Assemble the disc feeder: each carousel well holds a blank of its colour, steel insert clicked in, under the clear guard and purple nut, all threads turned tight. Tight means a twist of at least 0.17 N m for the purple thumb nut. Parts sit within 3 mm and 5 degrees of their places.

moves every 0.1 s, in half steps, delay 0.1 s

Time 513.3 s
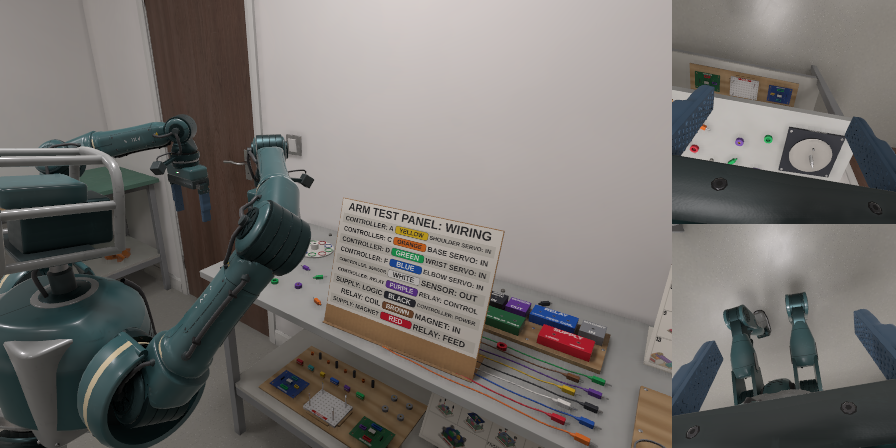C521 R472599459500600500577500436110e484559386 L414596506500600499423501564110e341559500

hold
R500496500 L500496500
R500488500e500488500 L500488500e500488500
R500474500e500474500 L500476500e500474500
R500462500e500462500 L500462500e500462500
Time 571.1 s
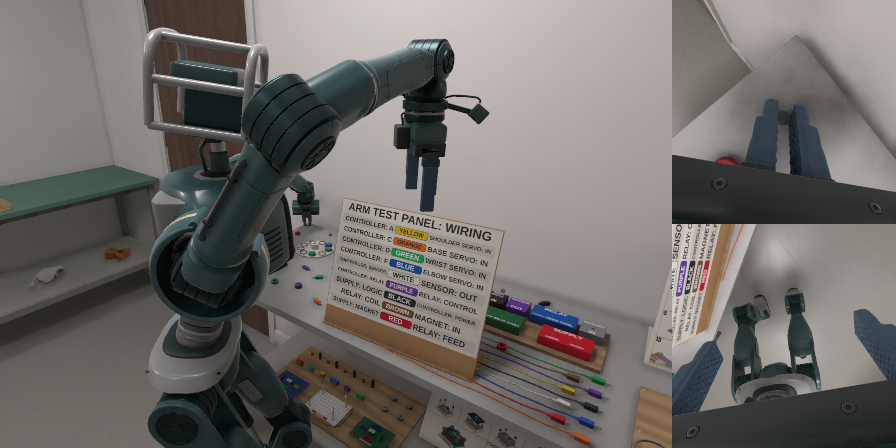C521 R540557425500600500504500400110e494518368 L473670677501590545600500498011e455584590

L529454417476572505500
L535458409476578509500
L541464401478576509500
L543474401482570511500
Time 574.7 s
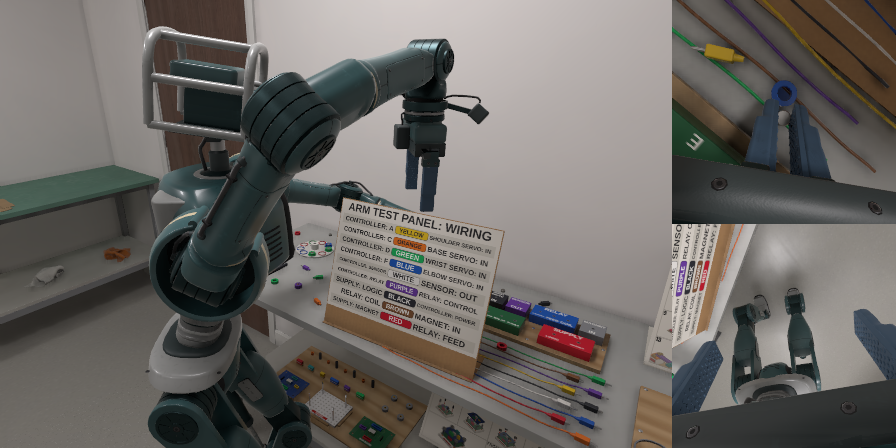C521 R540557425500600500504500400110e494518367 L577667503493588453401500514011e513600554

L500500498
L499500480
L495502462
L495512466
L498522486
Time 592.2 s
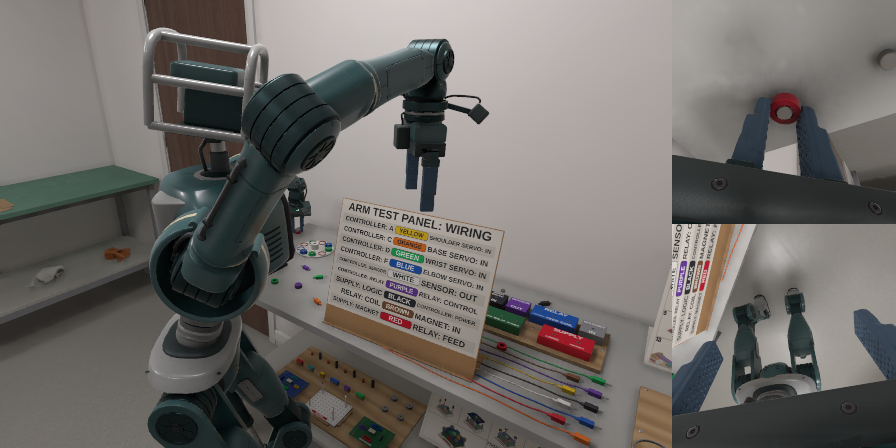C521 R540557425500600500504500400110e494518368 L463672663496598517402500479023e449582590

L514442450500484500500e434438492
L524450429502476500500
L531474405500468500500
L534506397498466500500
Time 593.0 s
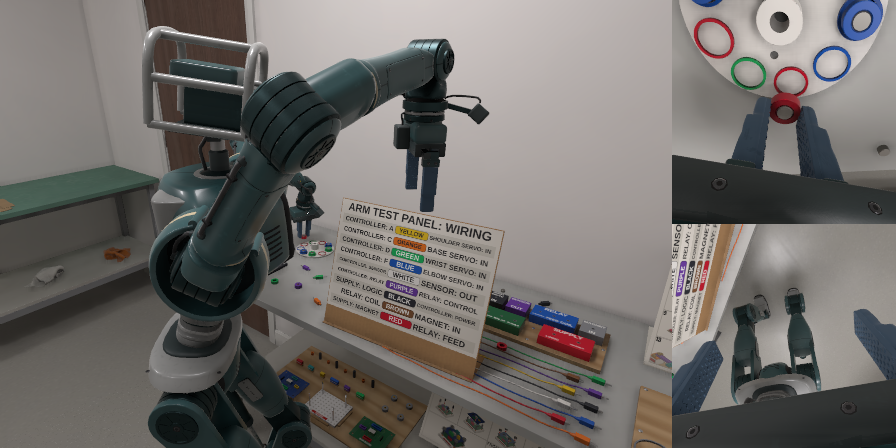C521 R540557425500600500504500400110e494518367 L472668634491598515414500448023e434565587

L502512496500498500500
hold
hold
hold
L498506500
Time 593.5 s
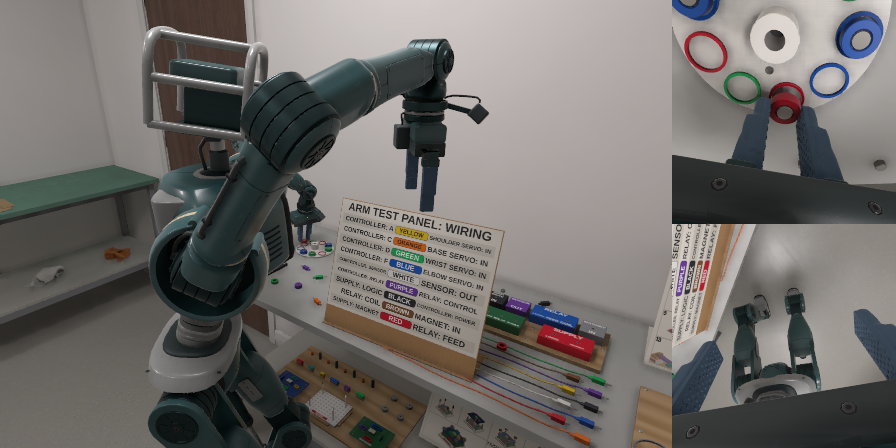C521 R540557425500600500504500400110e494518367 L472670633491598515415500447023e436566588

L498512500
L498514500
L500512500
L500510500
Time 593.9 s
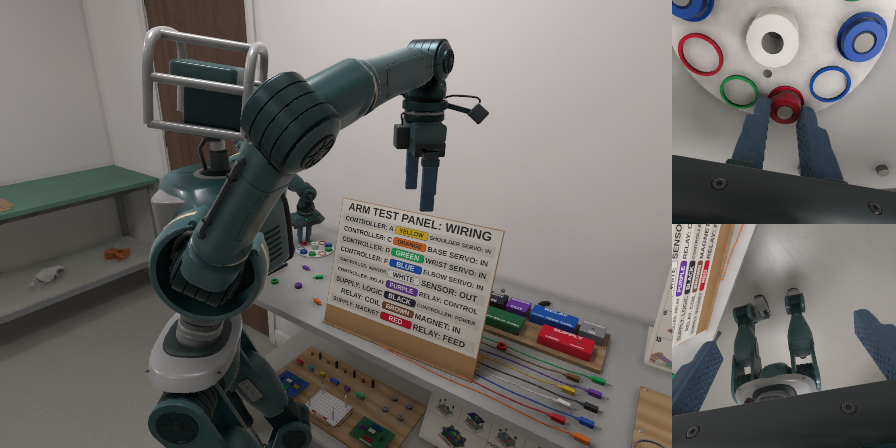C521 R540557425500600500504500400110e494518367 L472672633491598515415500447023e437567588

L500508500
hold
hold
hold
L498502500500500500510
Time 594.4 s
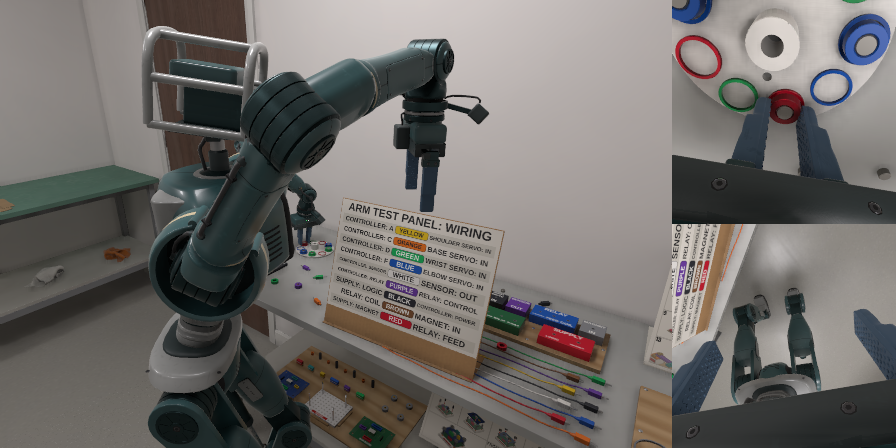C521 R540558424500600501504501400110e494518367 L472673633491598515415500447023e437567588

L498500500
hold
L500496500
L500490500
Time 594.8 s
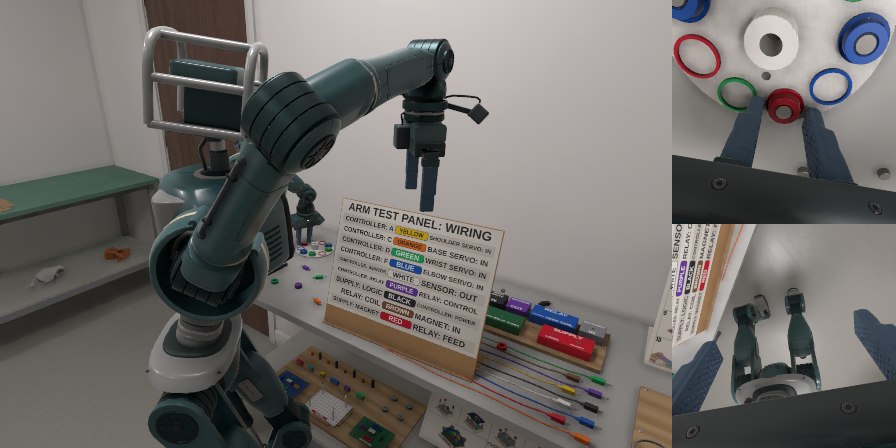C521 R540557425500600500504500400110e494518367 L472673633491598515415500447033e437567588

L500486502
L498488506
L496492508
L496496506
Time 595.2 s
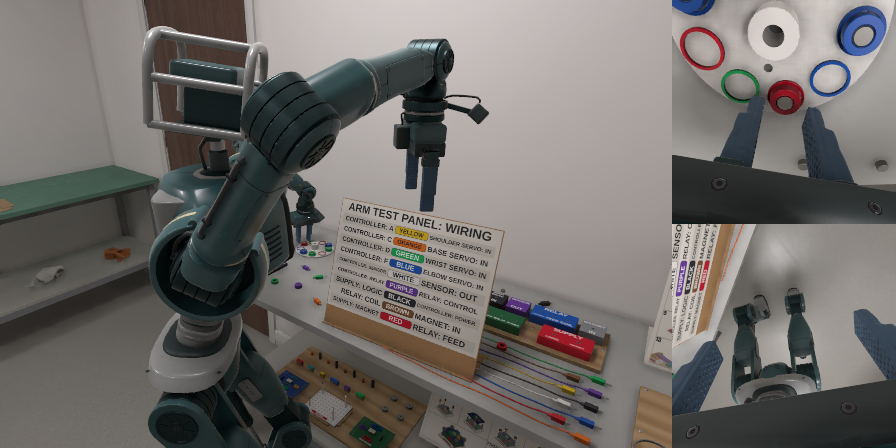C521 R540557425500600500504500400110e494518367 L472671634491598515415500447033e436566588

hold
hold
L500500500500500500467
hold
hold
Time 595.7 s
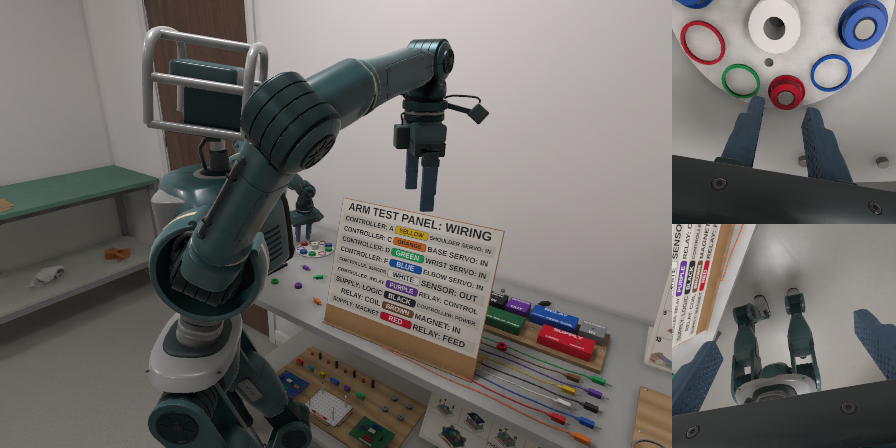C521 R540557425500600500504500400110e494518367 L471671634491598515415500447028e436566588

hold
hold
hold
hold
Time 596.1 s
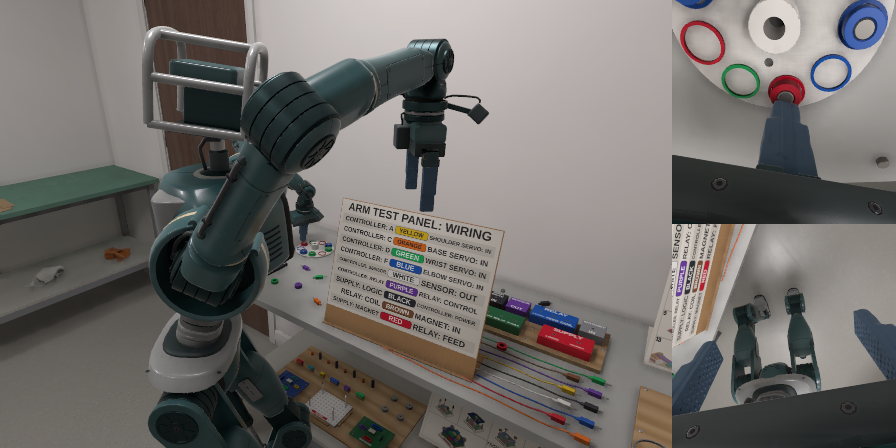C521 R540557425500600500504500400110e494518367 L471671634491598515415500447000e436566588

L500506500
L500514500
L500522500
L500526500
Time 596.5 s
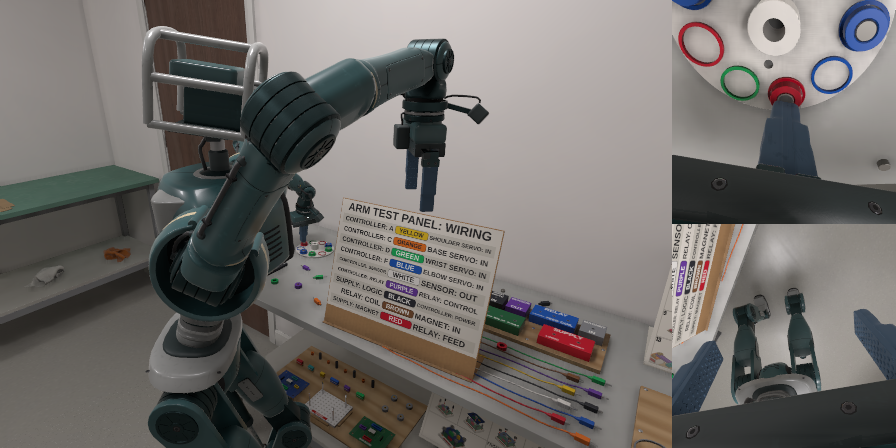C521 R540557424500600501504501400110e494518367 L471672634491598515415500447000e437567588

L500516500
L500506500
L500504500
L500502500
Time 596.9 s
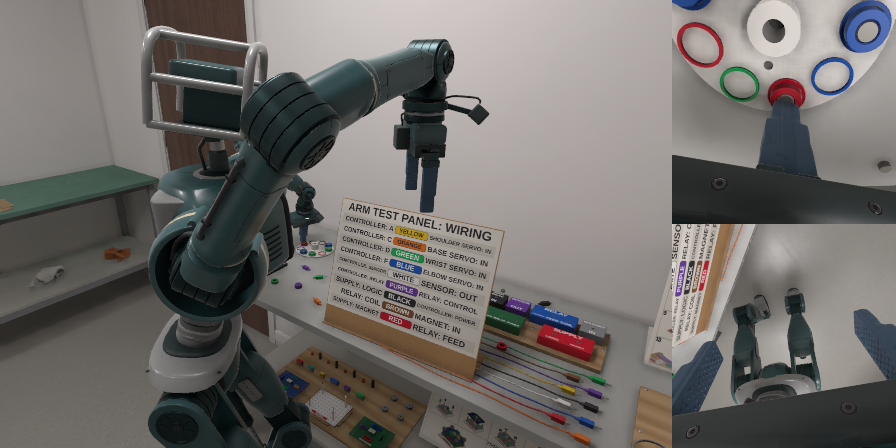C521 R540558424500600501504501400110e494518367 L471672634491598515415500447000e437567588

hold
hold
L500498500
L500490500
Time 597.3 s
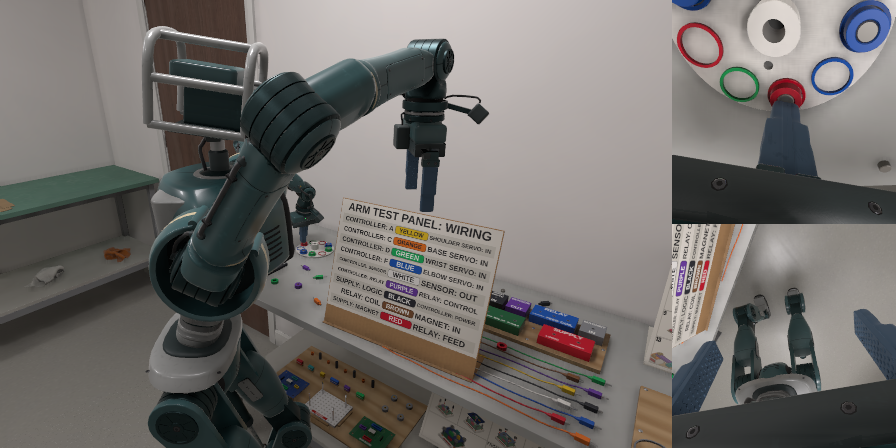C521 R540557424500600501504501400110e494518367 L471672634491598515415500447000e437567588

L500474502
L500460500500500500540
L500444500e470480489
L500432500
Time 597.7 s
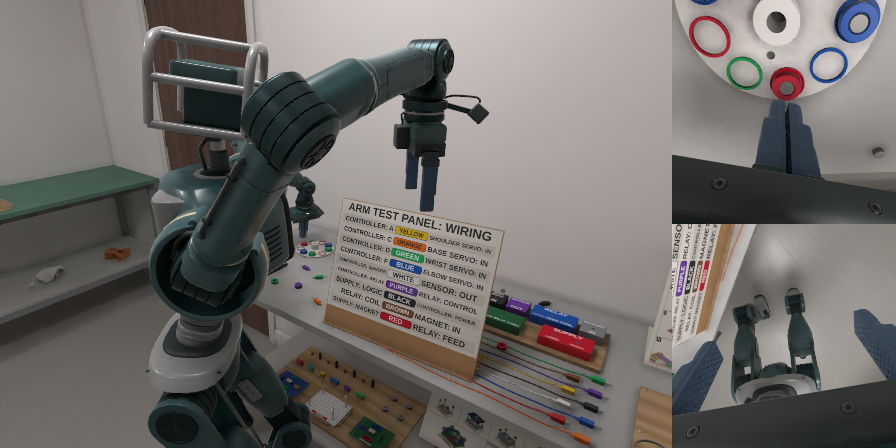C521 R540557425500600500504500400110e494518367 L471666634490598515415500447006e435564587

L498442500
L498460500
L500482500
hold
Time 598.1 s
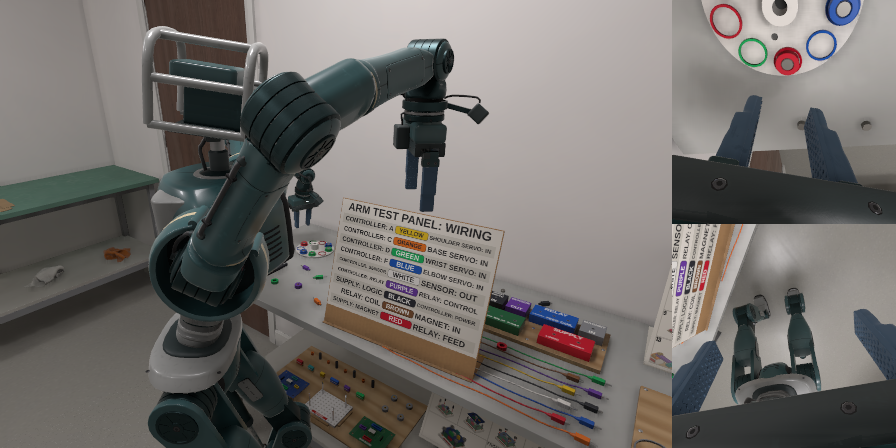C521 R540557424500600500504500400110e494518367 L471655634491598515415500447040e429560585

hold
R500496500 L500496500
R500484500e500484500 L500482500e498484500
R500466500e500466500 L500466500e500466500
R500450500e500454500 L500452500e498454500
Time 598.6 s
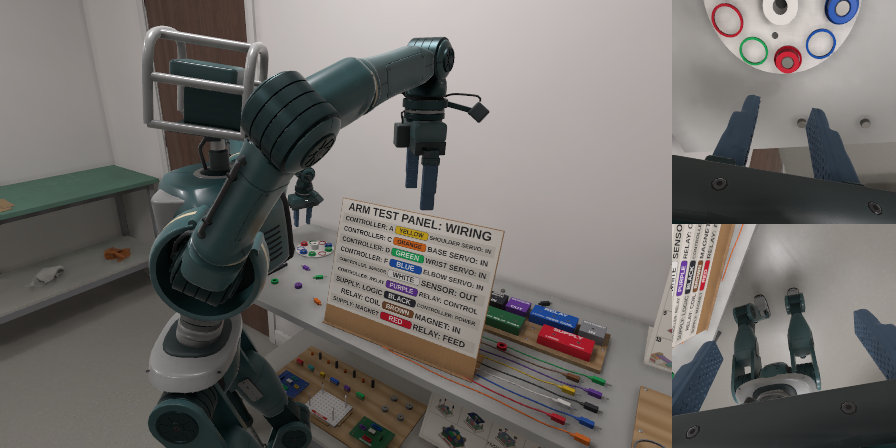C521 R540556425500600500504500400110e494517367 L471653634491598515415500447040e429559585

R500446500e500454502 L500446500e498452498
R500448500e500454502 L500448500e498452498
R500456500e500458500 L500456500e500456500
R500462500e500458498 L500462500e502460500
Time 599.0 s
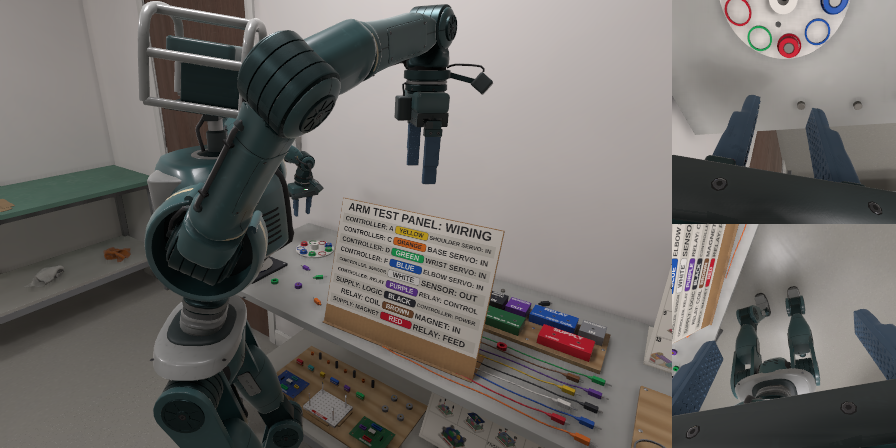C521 R540545425500600500504500400110e494507368 L471642634491598515415500447040e428549584

R500476500e500464496 L500476500e504466502
hold
hold
hold
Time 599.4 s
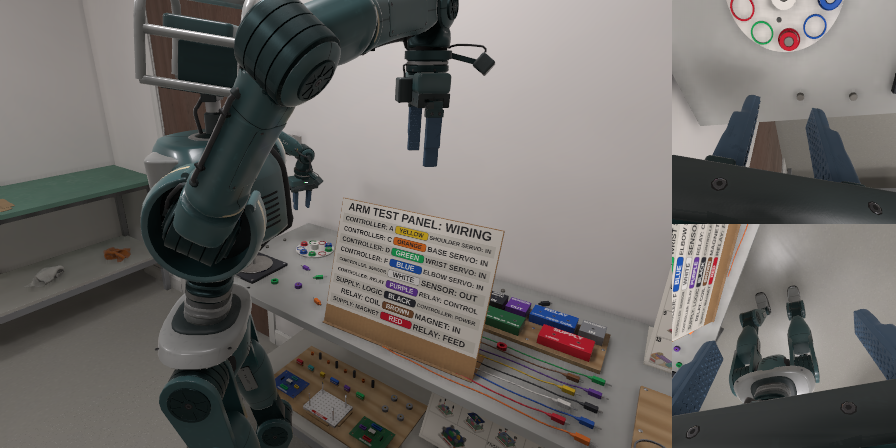C521 R540540425500600501504501400110e494500367 L471637634491598515415500447040e429542585

hold
hold
L494510506498484498487
L486524510498464496500
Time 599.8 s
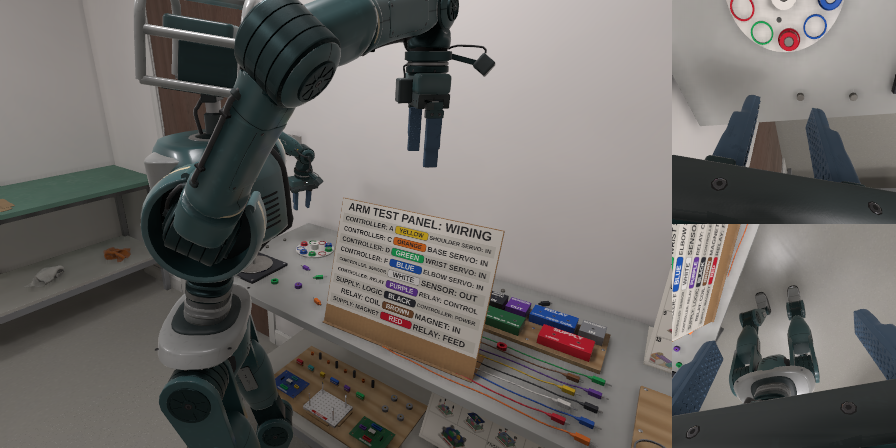C521 R540540425500600501504501400110e494500367 L471637634491599514416500446040e429542585

L475544515496438496500
L465556519494420494500
L461560523494410492500
L461558523496406492500
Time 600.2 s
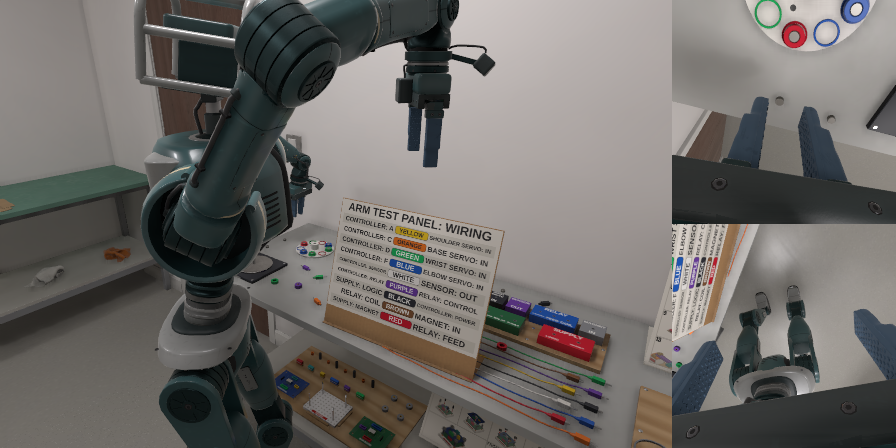C521 R540540425500600501504501400110e494500367 L465647638490599506451500413027e433546587

L463556523496406492500
L461556523498406490500
L463552523502412488500
L467548521502420490500
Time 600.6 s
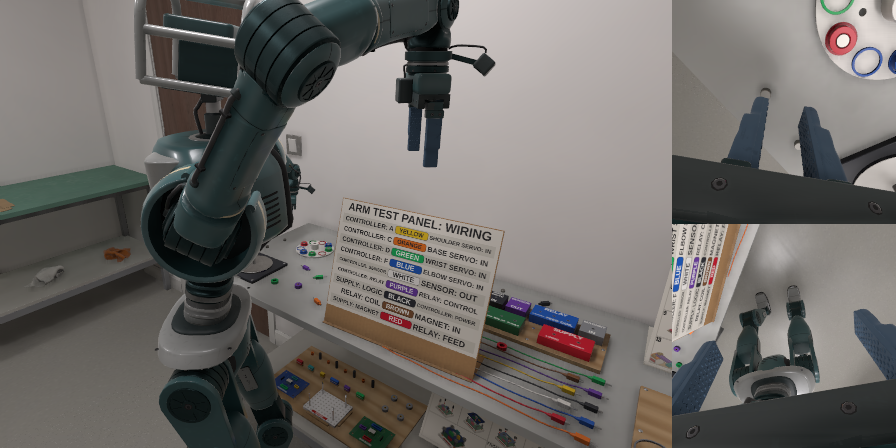C521 R540540425500600501504501400110e494500367 L457659643495600499517500402027e440554589

L475540515502442492500
L486534510502466496500
L494518504502484498500
hold
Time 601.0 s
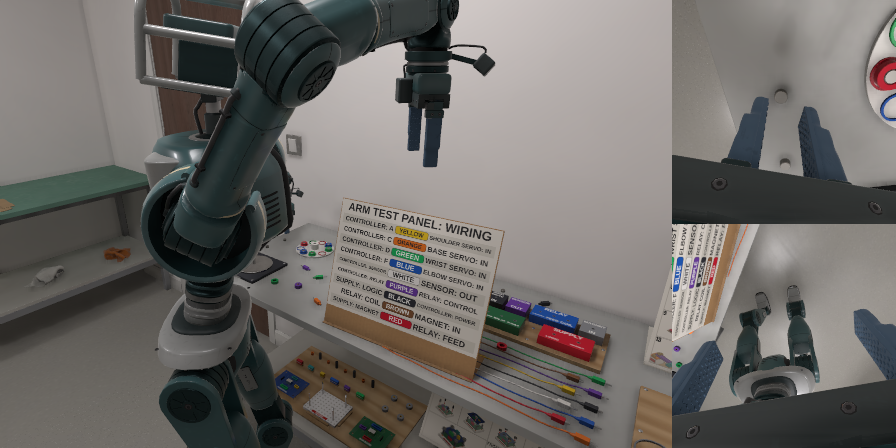C521 R540540425500600501504501400110e494500367 L452667645500600500552500415027e445561590

hold
L500500500
hold
L500504500
L498520500
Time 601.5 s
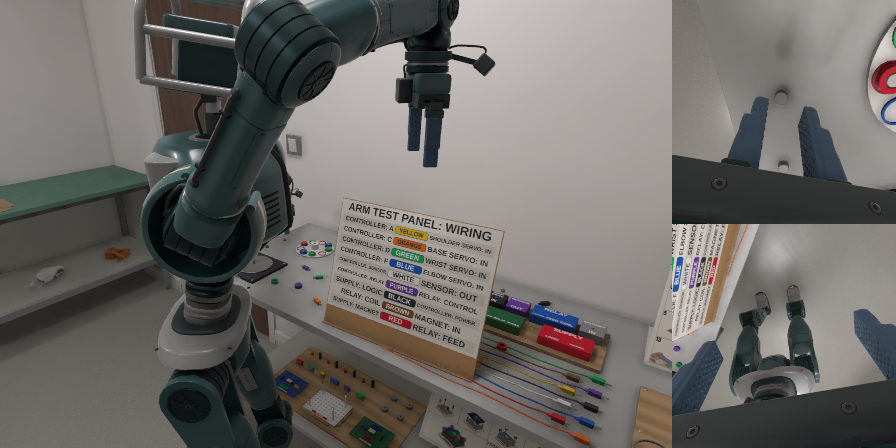C521 R540540425500600500504500400110e494500367 L452667646500600500553500415027e446562590

L496536502
L498538502
L498530502
L500518500
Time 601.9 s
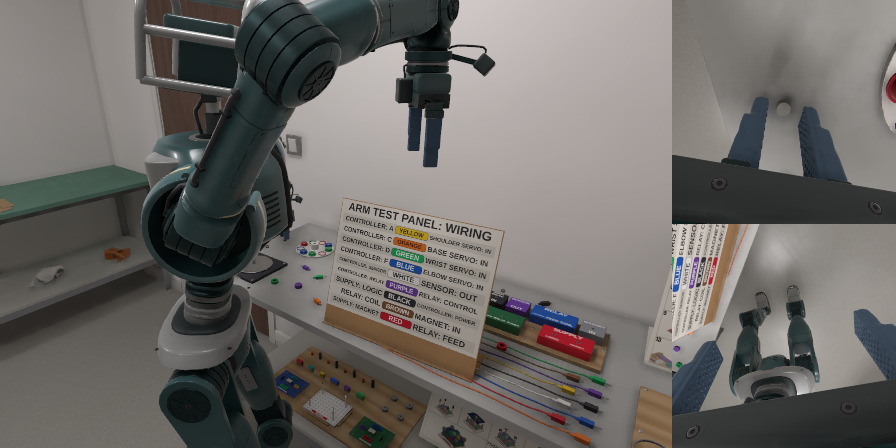C521 R540540425500600500504500400110e494500367 L451674646500600500553500415027e451567590

L500510500500500500473
hold
hold
hold
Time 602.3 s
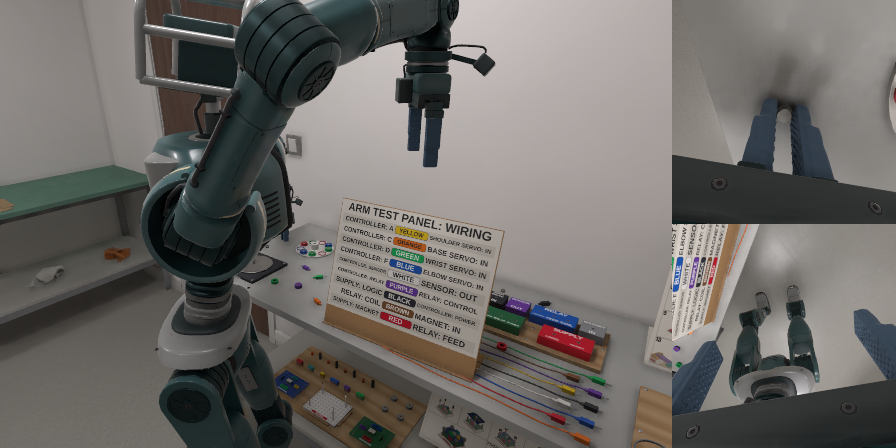C521 R540540425500600500504500400110e494500367 L451675646500600500553500415012e453571590

hold
hold
L500496500
L500480498
L504462496500500502500
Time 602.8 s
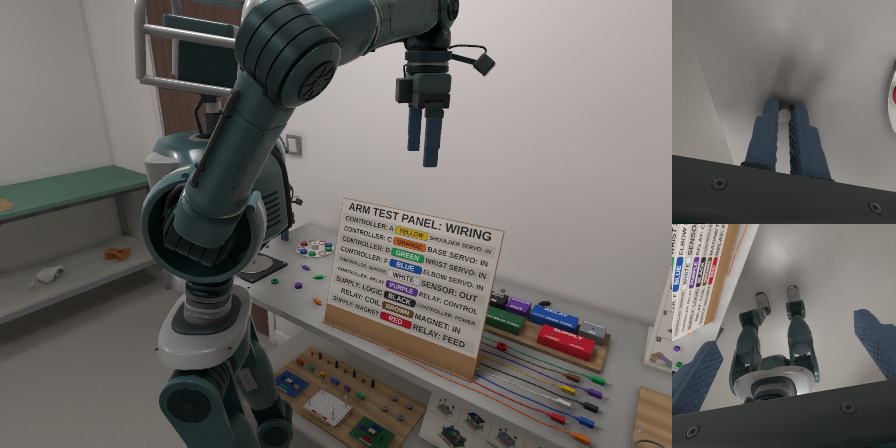C521 R540540425500600500504500400110e494500367 L451675646500600500553500415011e453570590

L522450491496500508500
Re502500500 L545446482490500514500e484462501
L559448472489500518500
L578452453487502520500
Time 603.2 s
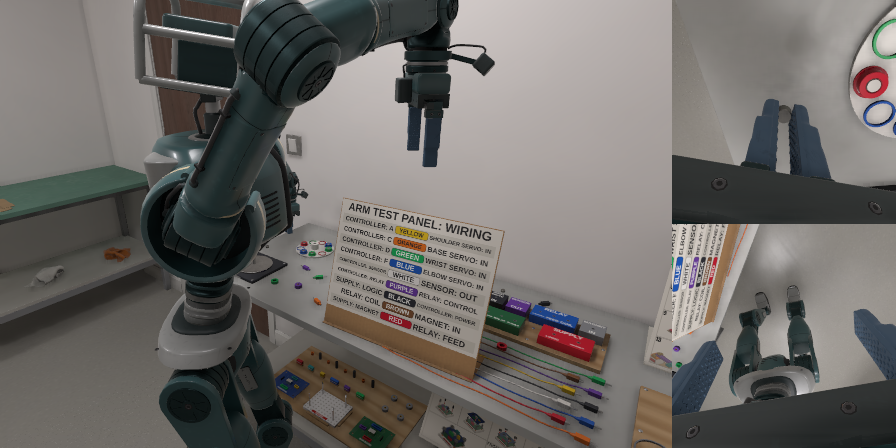C521 R540540425500600500504500400110e494500367 L457665643494600496553500415011e447562590

L590462437489504518500
L587478421494504512500
L581488409498504504500
L573494400502502498500
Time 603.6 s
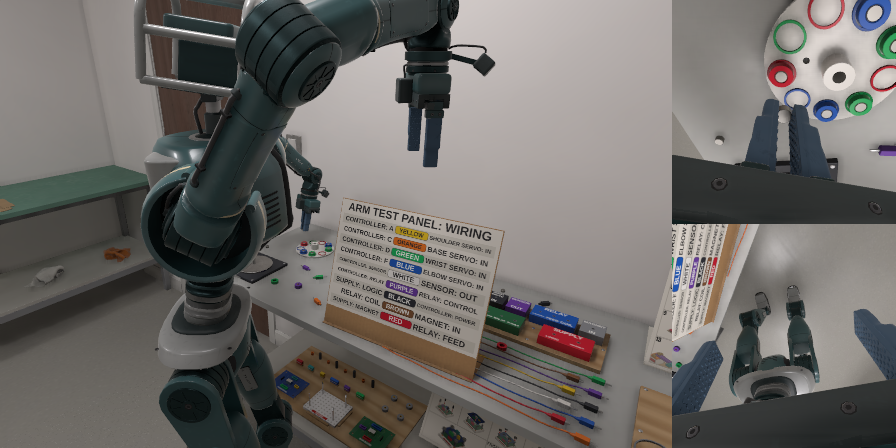C521 R540540425500600500504500400110e494500367 L475658629483598491551500414011e446557590

L570498396502502492500
L568502396504500488500
L566508394506498488500
L564516394506498486500
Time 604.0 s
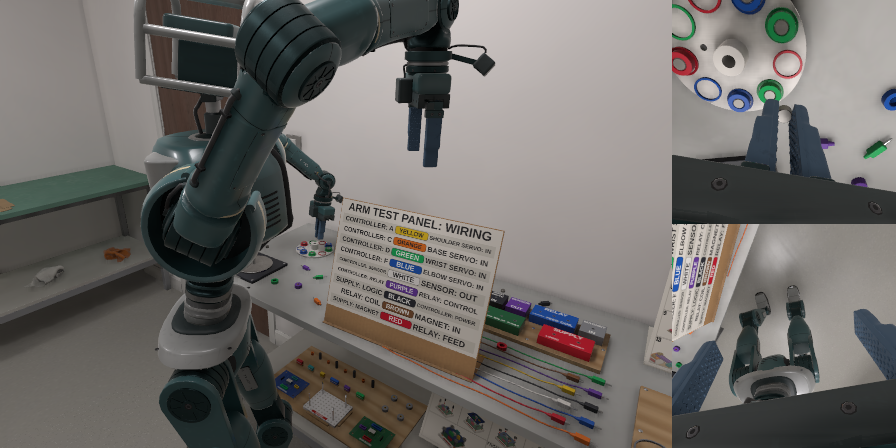C521 R540540425500600500504500400110e494500367 L490658607489599494550500413011e444554590

L559524400506496486500
L555530410506496488500
L545532423504496490500
L528530453502496494500
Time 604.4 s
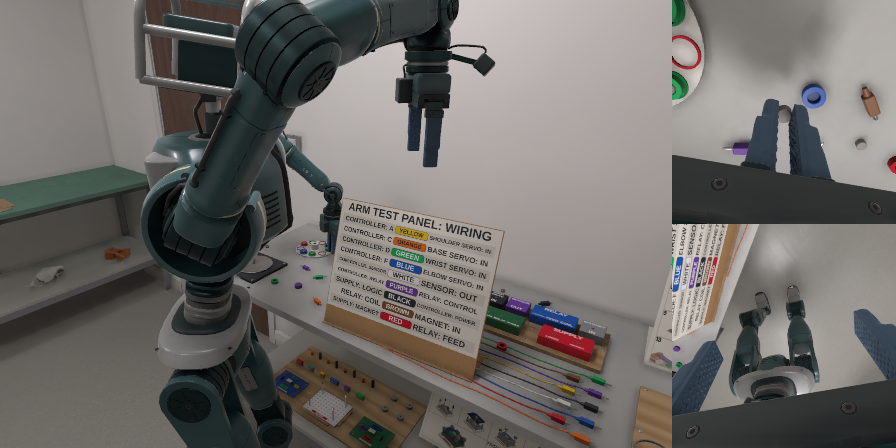C521 R540540425500600500504500400110e494500367 L502664587498600499552500414011e447557590

L515524474502498496500
hold
L502504498
L500500500
